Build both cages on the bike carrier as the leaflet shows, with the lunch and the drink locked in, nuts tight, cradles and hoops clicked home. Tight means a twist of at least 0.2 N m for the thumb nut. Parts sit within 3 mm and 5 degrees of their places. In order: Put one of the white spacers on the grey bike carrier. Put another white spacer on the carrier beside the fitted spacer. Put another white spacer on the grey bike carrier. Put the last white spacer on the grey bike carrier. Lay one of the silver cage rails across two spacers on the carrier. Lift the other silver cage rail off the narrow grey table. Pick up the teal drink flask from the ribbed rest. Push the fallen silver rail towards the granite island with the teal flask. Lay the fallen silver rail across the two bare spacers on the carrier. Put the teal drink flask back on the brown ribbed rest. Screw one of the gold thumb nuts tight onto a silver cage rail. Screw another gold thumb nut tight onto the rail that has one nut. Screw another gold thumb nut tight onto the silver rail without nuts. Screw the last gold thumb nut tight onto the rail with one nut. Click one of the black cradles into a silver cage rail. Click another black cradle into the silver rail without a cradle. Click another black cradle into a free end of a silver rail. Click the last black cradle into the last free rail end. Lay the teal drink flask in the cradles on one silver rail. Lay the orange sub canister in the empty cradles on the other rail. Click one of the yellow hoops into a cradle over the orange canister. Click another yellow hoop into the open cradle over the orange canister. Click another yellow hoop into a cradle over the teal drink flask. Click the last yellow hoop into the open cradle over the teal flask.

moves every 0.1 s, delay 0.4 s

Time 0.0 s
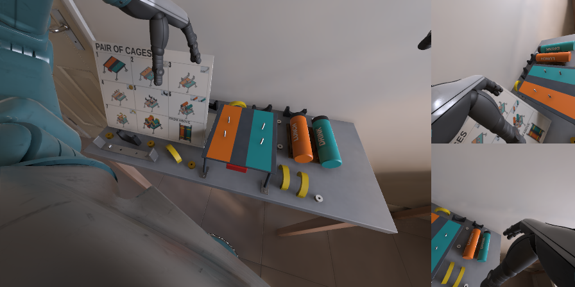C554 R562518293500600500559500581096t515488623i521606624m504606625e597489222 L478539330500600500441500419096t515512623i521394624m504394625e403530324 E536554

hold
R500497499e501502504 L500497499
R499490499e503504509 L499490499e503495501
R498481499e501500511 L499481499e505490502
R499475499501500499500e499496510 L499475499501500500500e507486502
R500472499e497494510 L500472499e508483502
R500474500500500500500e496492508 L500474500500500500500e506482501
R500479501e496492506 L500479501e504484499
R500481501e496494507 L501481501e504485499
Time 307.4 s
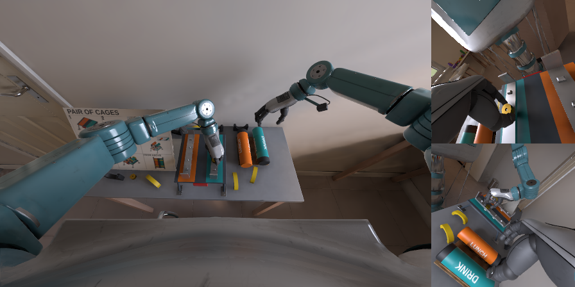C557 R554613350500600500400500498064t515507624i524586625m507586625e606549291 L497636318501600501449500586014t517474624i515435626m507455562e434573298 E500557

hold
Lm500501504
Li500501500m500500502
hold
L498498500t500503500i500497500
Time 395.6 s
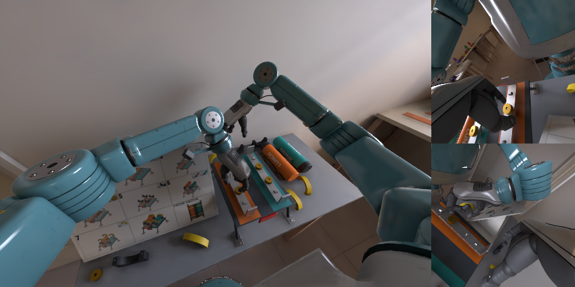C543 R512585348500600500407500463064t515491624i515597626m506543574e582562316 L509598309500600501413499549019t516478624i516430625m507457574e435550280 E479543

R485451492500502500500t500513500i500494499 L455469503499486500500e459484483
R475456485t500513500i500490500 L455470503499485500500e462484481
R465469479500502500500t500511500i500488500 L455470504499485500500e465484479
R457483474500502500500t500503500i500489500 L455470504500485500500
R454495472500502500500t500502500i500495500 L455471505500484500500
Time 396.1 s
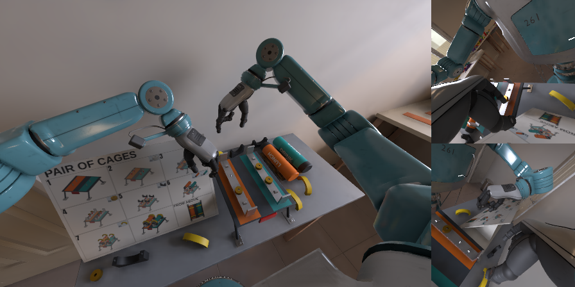C543 R509566346500600500407500464042t515509624i515589625m506543574e578554320 L485580310500600500404500527019t516478624i516430625m507457574e410540273 E479543

R454503470499502500500t500501500i500496500 L455471507500483501500
R455508469499502500500i500497500 L454472508499483501500
R455511468500502501500t501509499i501489498m500500498 L454472508499483500500e481485479
R456512468500502501500t500502500i500497500m500501500 L454473509500483500500e483485479
R457513467500502501500t500499500i500502500 L455475509500483500500e487487483
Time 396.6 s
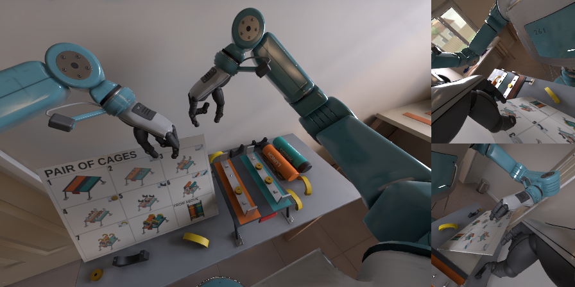C543 R487558332501600500405501468027t515518624i515576626m506543574e563551324 L461565312500600500400500497019t516478624i516430625m507457574e393533261 E479543

R458515467500502500500i499506501 L460479509500485500500e490491486
R459517467500502500500t499498500m500500501 L469484508500488501500e494493490
R460518466 L480491505500493501500e497494494
R461519465500501501500 L492496502e499496497
R463522465500502501500
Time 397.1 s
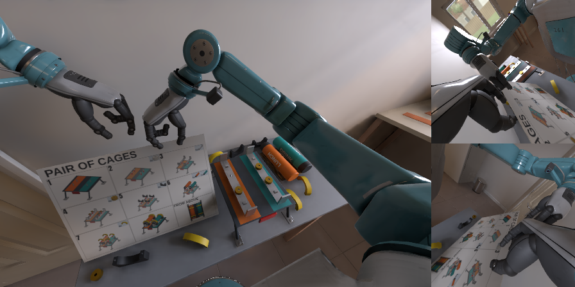C543 R464565314501600500404501471024t515520624i516573625m506544574e546553323 L437551317501600500406501467019t516478624i516430625m507457574e385526251 E479543

R464523465 L501500500500500500500
R466524464500501501500 L501500500
R467526463500501501500
R468528464500502501500e475500488
R470531465e478488491
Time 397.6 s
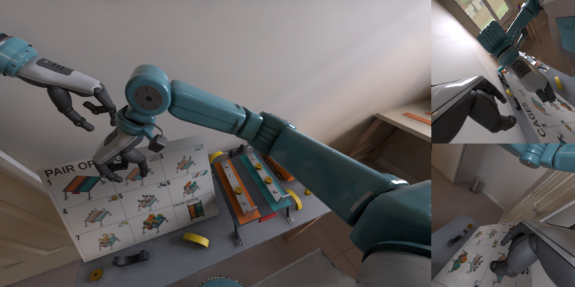C543 R443576296501600500403501474025t515519624i515574626m506544574e529557318 L432548318500600500408500461019t516478624i516430625m507457574e384525250 E479543

R473534466500501500500e478484491
R476536466500501500500e477488488
R479540469e478502484
R481543472499501501500e481520479
R485546474499501501500e485529477
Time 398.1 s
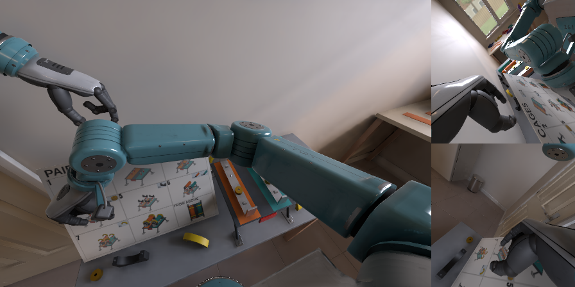C543 R426592276501600500403501476025t515519624i515574626m506544574e515556311 L432548318500600500408500461019t516478624i516430625m507457574e384525250 E479543

R488548478500501501500e490535476
R492544485e496535478
R496536491e500529482
R499523496e502519489
R500510499
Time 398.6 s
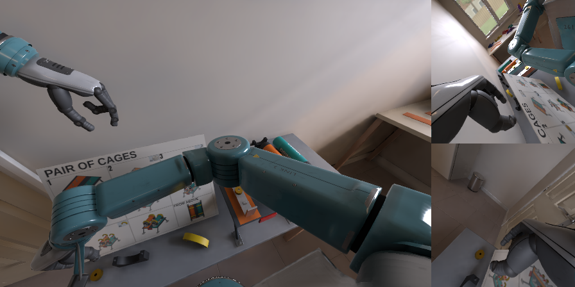C543 R417616261500600500402500478025t515519624i515574626m506544574e505565299 L432548318500600500408500461019t516478624i516430625m507457574e384525250 E479543

hold
hold
hold
hold
R500509501
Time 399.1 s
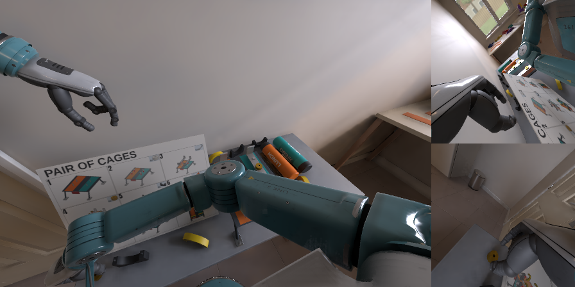C543 R416626259500600500402500478025t515519624i515574626m506544574e506574294 L432548318500600500408500461019t516478624i516430625m507457574e384525250 E479543

R500517501t500503500i500497500e502512493
R500517500t500504500i500495499m500500499e502512492
R500511500t500502500i500497500m499500500
R500506500t500503500i500496500m500500499
Rt500500501i500501500m500500501
Rt500500501
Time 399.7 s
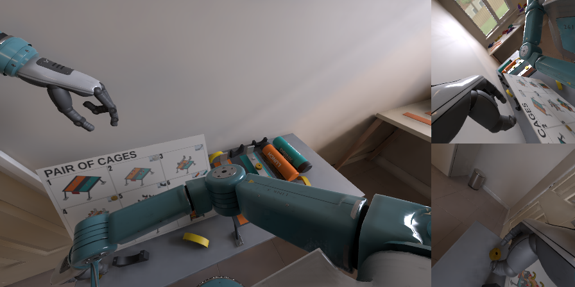C543 R416631259500600500402500478022t515521624i515572626m506544574e506578292 L432548318500600500408500461019t516478624i516430625m507457574e384525250 E479543

Rt500502500i500497500m500500501
Rt500506500i500496500
hold
Rt500506500i500495500
Rt500506500i500495500
Rt500505500i500495500
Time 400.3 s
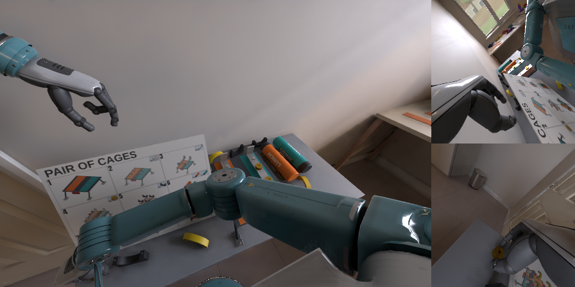C543 R416633259500600500402500478018t515524625i515570625m506544575e506578292 L432548318500600500408500461019t516478624i516430625m507457574e384525250 E479543

Rt500502499i500498499
Rt501506498i501494498m500500499
Rt501511496i501490497m500500497
Rt501513496i501489497
Ri501489497m500500497
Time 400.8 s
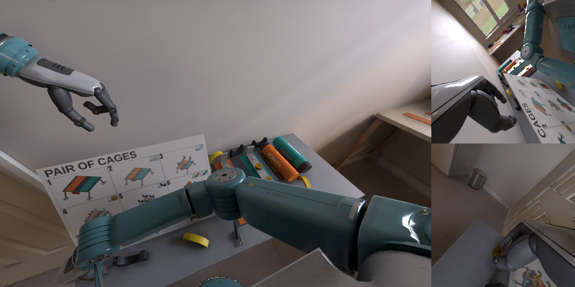C543 R416633259500600500402500478010t515529625i515565626m506544575e506578292 L432548318500600500408500461019t516478624i516430625m507457574e384525250 E479543

Rm500500497
Rm500500497
Rm500500497
hold
R500498500m500500497
R502488500
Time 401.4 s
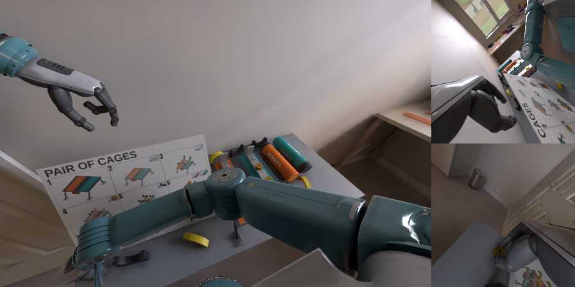C543 R416633259500600500402500478009t515531624i515565625m506544569e506578292 L432548318500600500408500461019t516478624i516430625m507457574e384525250 E479543

R505476501
R512464503500501500500t500511497i502488497m500500497
R521458505
R529458507500501500500
R534461509500502500500m500501498e521479530
R537464512500502499500e524473532
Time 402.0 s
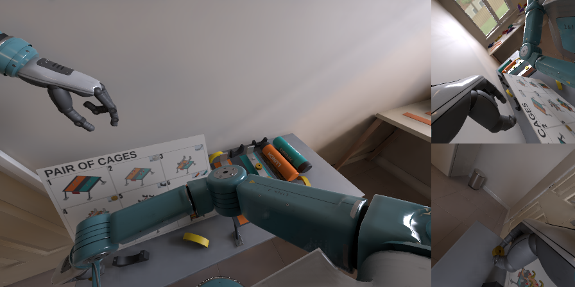C543 R418626259500600500402500478009t515531624i515565625m506544566e508575296 L432548318500600500408500461019t516478624i516430625m507457574e384525250 E479543

R540467513500502499500e527476528
R542470515499502499500e532484524
R543473517499502499500e535487522
R543476519500502499500e538488520
R543478521500503499500e541490516
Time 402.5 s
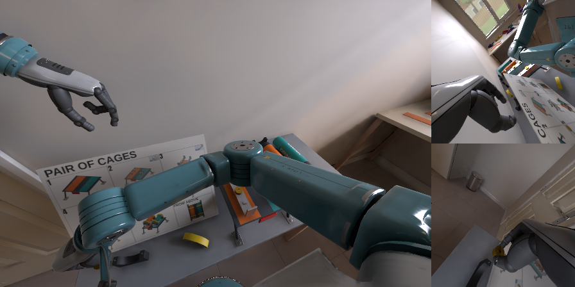C543 R434605264499600500402499481009t515531624i515565625m507545563e520565311 L432548318500600500408500461019t516478624i516430625m507457574e384525250 E479543

R544481523500503499500e545496512
R544483526500502499500
R544486528500502499500
R543488530500503499500
R542492532500503500500
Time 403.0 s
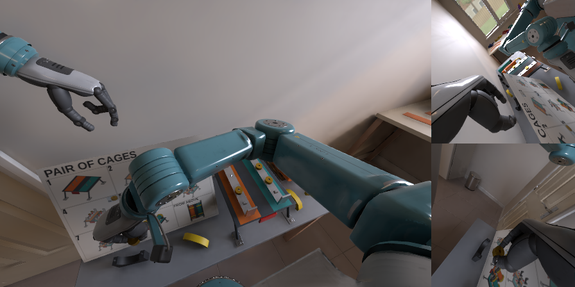C543 R457592274499600500401499486009t515531624i515565625m507545562e541560321 L432548318500600500408500461019t516478624i516430625m507457574e384525250 E479543

R541494533499503500500
R540497535499503499500
R539500536500503499500
R538505537500503499500
R536508537500503500500
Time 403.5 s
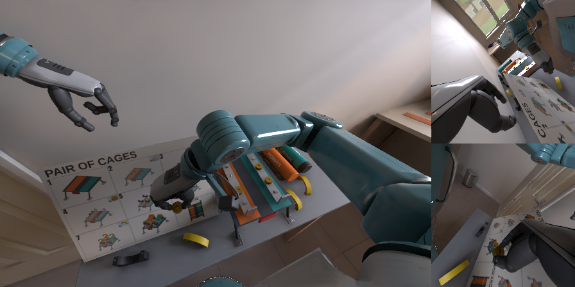C543 R480585290499600500400499491009t515531624i515565625m507545562e571557321 L432549318500600500408500461019t516478624i516430625m507457574e384525250 E479543

R534513538500503500500
R533518537500504499500
R529525534500504499500
R523531529501504500500
R515530519501504500500
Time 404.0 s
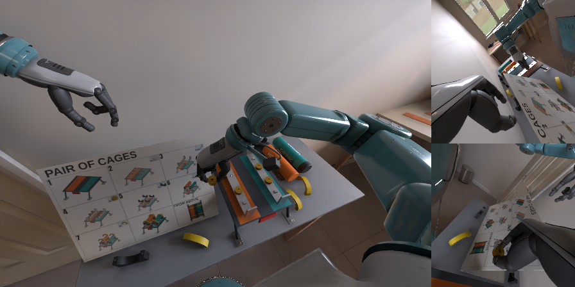C543 R500587310499600499400499496009t515531624i515565625m507545562e596555312 L432549318500600500408500461019t516478624i516430625m507457574e384525250 E479543

R507524509500503500500
R502514502
hold
R500500500
hold
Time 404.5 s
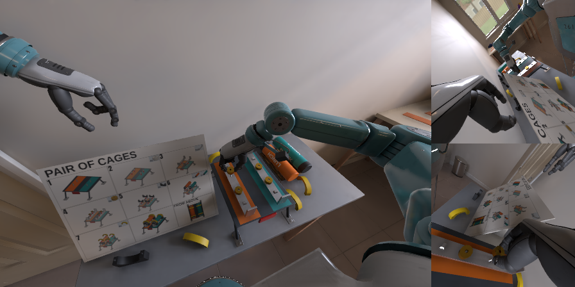C543 R512601324499600499400500503009t515531624i515565625m507545562e605557304 L432549318500600500408500461019t516478624i516430625m507457574e384525250 E479543

hold
R500502500
R500503501500500501500
R500504501
R500503500
R500503499
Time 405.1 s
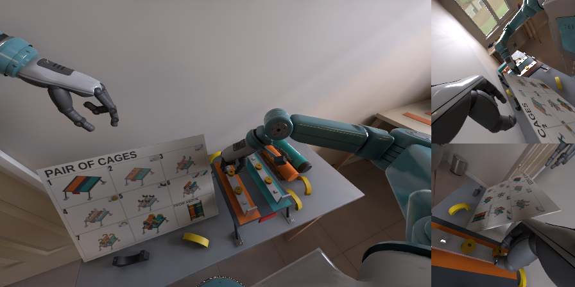C543 R513604325500600499400500504009t515531624i515565625m507545562e605558304 L432549318500600500408500461019t516478624i516430625m507457574e384525250 E479543

R499503499
R500503500
R500503500
R500502500
R500501500
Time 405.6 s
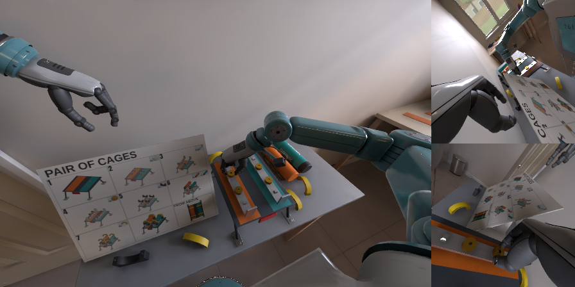C543 R512606325499600499400499504009t515531624i515565625m507545562e605559304 L432549318500600500408500461019t516478624i516430625m507457574e384525250 E479543

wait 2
Rt501505499i501494499
R499501499t500499500i500499500
R499501499500500499500i500501500
R501501500t500499500i500502500
R504500500501500499500t500499500i500503500
R506500500t500498500i500503500
R507500504
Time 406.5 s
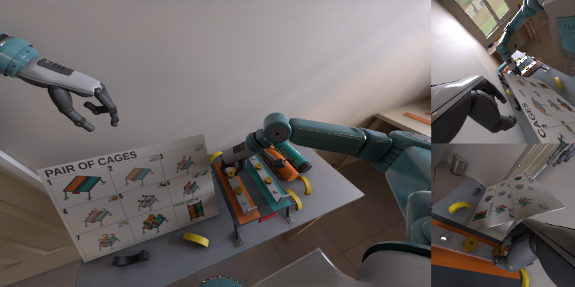C543 R512607325499600499400499504011t514529624i515565626m507545562e605559304 L432549318500600500408500461019t516478624i516430625m507457574e384525250 E479543

R508500509t500498500
R511500512
R510500511i500495499
R486501508i501493499e487502512
R464501504i501493499
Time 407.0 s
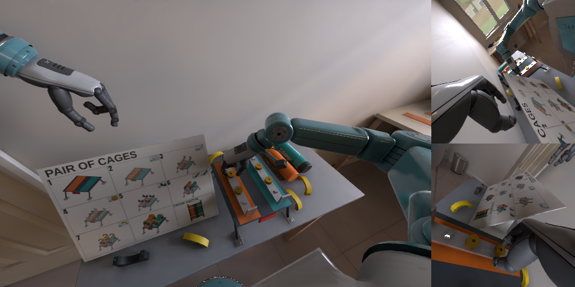C543 R514607326500600500400500504017t514527624i515573626m507545562e606558303 L432549318500600500408500461019t516478624i516430625m507457574e384525250 E479543

R474500496t501499500i501498500m500499503
R498499489i500501500m500499506
R508499483t502499500
R503500481m500500505
R492500482t507501500m500500502
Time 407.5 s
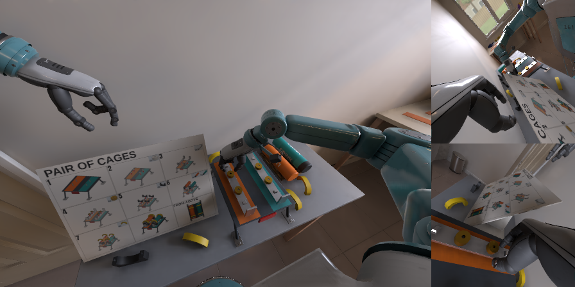C544 R508606329500600500400500504015t514526624i516567625m507545563e600559308 L432548318500600500408500461019t516478624i516430625m507457574e384525250 E479543

R489500484t508505500
R512500489t507509499
R536500495t503509499
R526500503t499502500m500500502
R502500511t497500500m500499503
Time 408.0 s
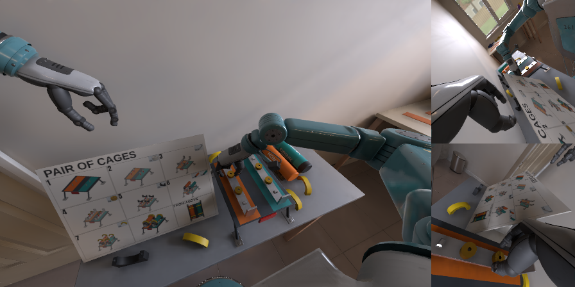C543 R508606322500600500400500504024t514517625i516569625m507544569e601560306 L432548318500600500408500461019t516478624i516430625m507457574e384525250 E479543

R492500517t497499500m500500502
R498500521t498499500i498501500m500500502
R509500520i498498500
R511500515i499495499
R487501510i500492499
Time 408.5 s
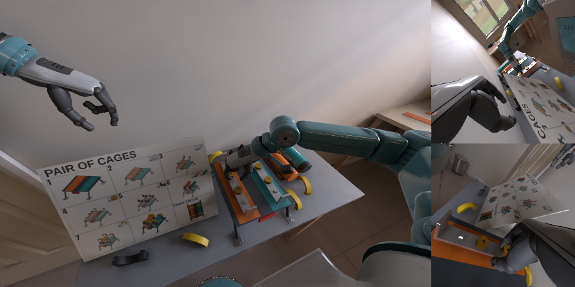C543 R515606322500600499400500503015t516526624i517569625m507543571e607557303 L432548318500600500408500461019t516478624i516430625m507457574e384525250 E479543

R464501504i501492499
R473500497i500498500m500500501
R498500489i500501500
R508500483
R503500481t505500500
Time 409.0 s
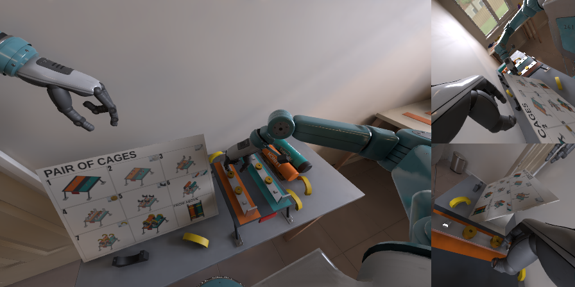C543 R512607329500600500400500504016t515525624i515569625m507543573e601560307 L432548318500600500408500461019t516478624i516430625m507457574e384525250 E479543

R492500482t507502500
R490500484t508505500
R512500489t506509499
R536500495t503509499
R526500503t499502500
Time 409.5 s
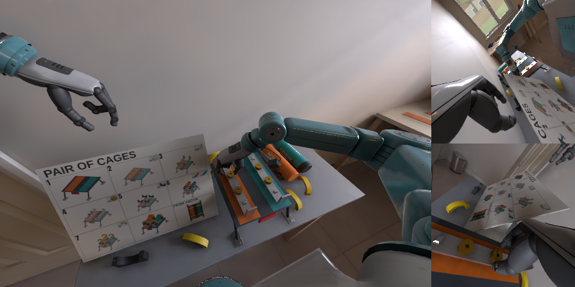C543 R509607323500600500400500504022t511519625i515568625m507543573e602560306 L432548318500600500408500461019t516478624i516430625m507457574e384525250 E479543

R501500511t497499500m500500501e498497503
R492500518
R498500522
R509500520i499498500
R510500515i500495500
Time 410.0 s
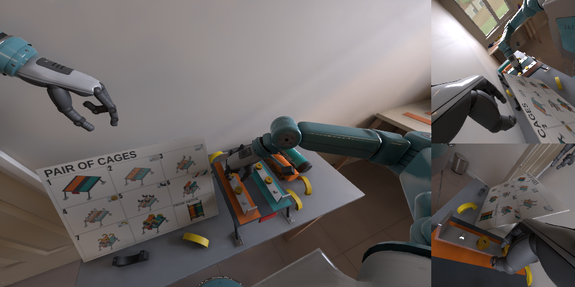C543 R516607321500600500400500504014t518527624i516568625m507543573e608557302 L432548318500600500408500461019t516478624i516430625m507457574e384525250 E479543

R487500510i501492499
R464501505i501492499
R474501496i500498499
R498500488i500501500
R508499483
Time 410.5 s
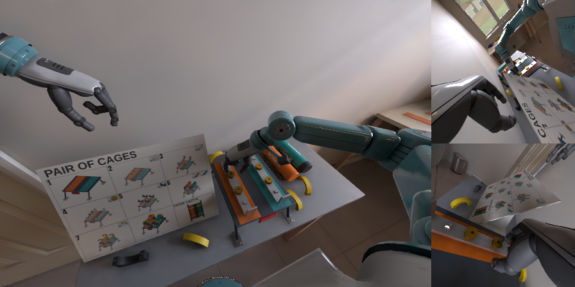C543 R516607329500600500400500504017t515525624i515571626m507543574e605558304 L432548318500600500408500461019t516478624i516430625m507457574e384525250 E479543

R502500481t505500501
R492500482
R490500485t507505500
R512500489t506509499
R535500495t503510498
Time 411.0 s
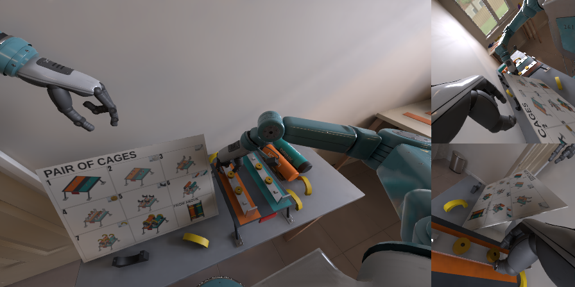C543 R510607325500600500400500504019t510522624i515568625m507543574e602559306 L432548318500600500408500461019t516478624i516430625m507457574e384525250 E479543

R526500503t500503499
R502500511t498499500
R492500517
R497500521t498498500
R509500520i498499500
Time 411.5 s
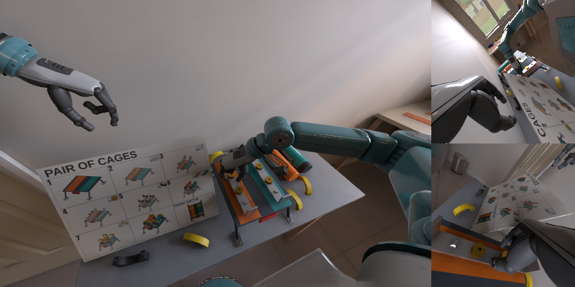C543 R516607320500600500400500504014t518527624i515568625m507543574e609556301 L432548318500600500408500461019t516478624i516430625m507457574e384525250 E479543

R511500516i499495499
R488501510t499500500e487503511
R464501504i501493499e470510522
R473500497i501498500
R498500489i500500501
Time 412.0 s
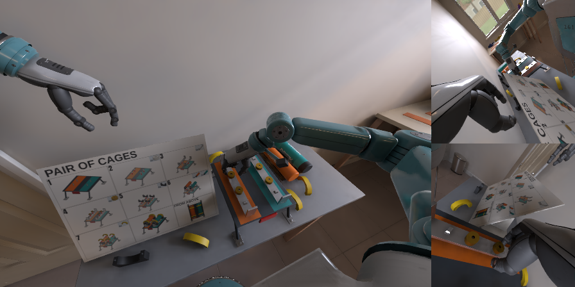C543 R517607328500600500400500504019t516525624i514574626m507543574e607557302 L432548318500600500408500461019t516478624i516430625m507457574e384525250 E479543

R508500483t502501500i500501500
R503500481t505500501
R492500482t507502501
R489500484t507505500
R512500489t506509499
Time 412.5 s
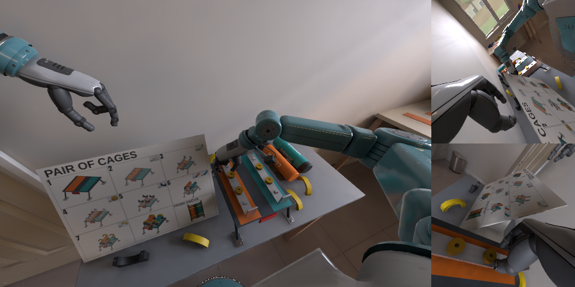C544 R509607327500600500400500504016t510524624i515568626m507543574e602559306 L432548318500600500408500461019t516478624i516430625m507457574e384525250 E479543

R536500495t503509499
R526499504t499502499
R501500511t498499500
R492500517t497498500
R498500521
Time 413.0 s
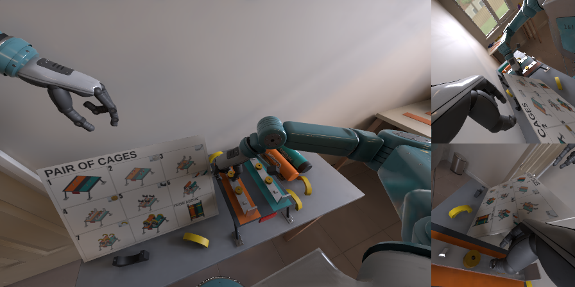C543 R513607320500600500400500504016t518525625i515568625m507543574e608557301 L432549318500600500408500461019t516478624i516430625m507457574e385525250 E479543

R509500520i499499500
R513501515i499495500
R499501509i500492499
R484500504
R484500501
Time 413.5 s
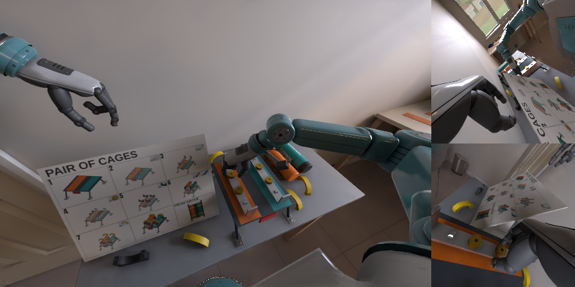C543 R515607326500600500400500504018t516525624i515574626m507543574e607557303 L432548318500600500408500461019t516478624i516430625m507457574e384525250 E479543

R493500500i500501500
hold
hold
R488500502
R479500501
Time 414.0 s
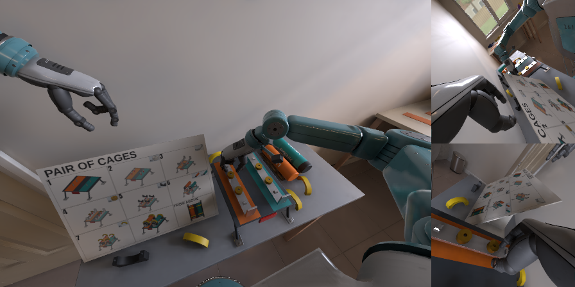C543 R513607329500600500400500504015t515525624i515567625m507543574e603559305 L432548318500600500408500461019t516478624i516430625m507457574e384525250 E479543

R489500495
R505500488
R508500483
R503500481e507495496
R493500482t507501500
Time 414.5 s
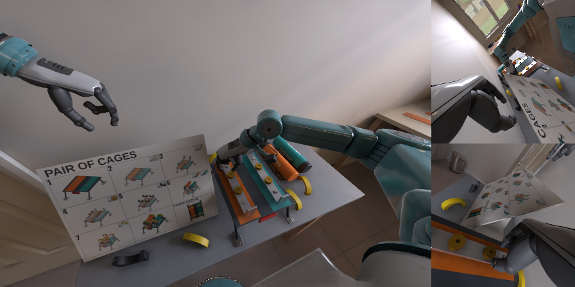C543 R507607329500600500400500504016t515525624i515569625m507543574e600561307 L432548318500600500408500461019t516478624i516430625m507457574e384525250 E479543

R490499485t508505500
R512499489t507508499
R535500495t503509499
R526500503t499503500
R501500511t497500500
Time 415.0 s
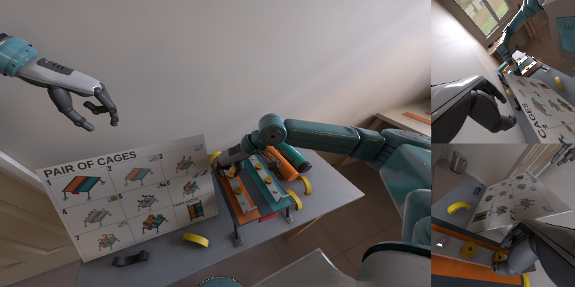C543 R508607322500600500400500504023t514518625i515569625m507543574e601559306 L432548318500600500408500461019t516478624i516430625m507457574e384525250 E479543

R492501517i500498500
R498500520
R509500519t499499500i499497500
R511500515i500494499
R487501510i500491499
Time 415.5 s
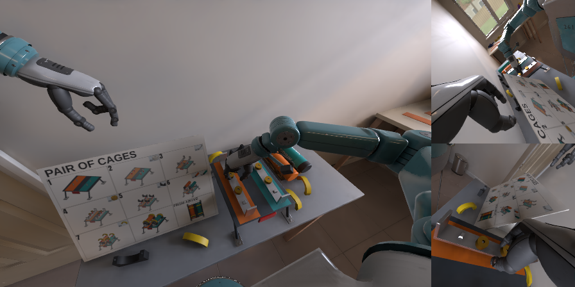C543 R515607322500600500400500504016t516526624i516570625m507543574e607557303 L432548318500600500408500461019t516478624i516430625m507457574e384525250 E479543

R464501505i501491499
R473500497i500498499
R498499489i500501500
R508499483i500503500
R503500481t505500500
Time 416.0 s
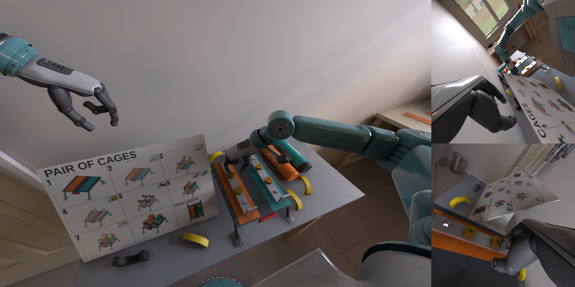C543 R512607329500600500400500504016t515525624i515568625m507543574e601560307 L432548318500600500408500461019t516478624i516430625m507457574e384525250 E479543

R492500482t507502500
R487500485t508505500
R500500490
R515500497500499500500t503507499i500502500
R516500508500494500500t499500500
